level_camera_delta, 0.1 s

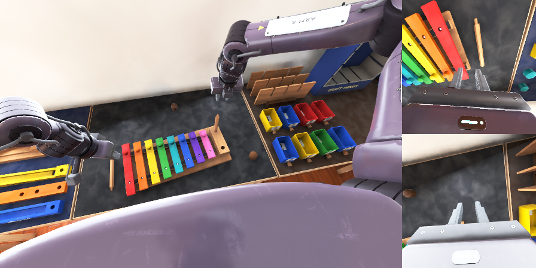R 91 505 464, -2 97 25, 100 0 9, 30. L -313 519 209, 2 98 20, -100 0 7, 30. Base. Camera 1369, 0 87 49, 100 0 0

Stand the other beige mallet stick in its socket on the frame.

R500500500 L478508474510472501500 B500500500
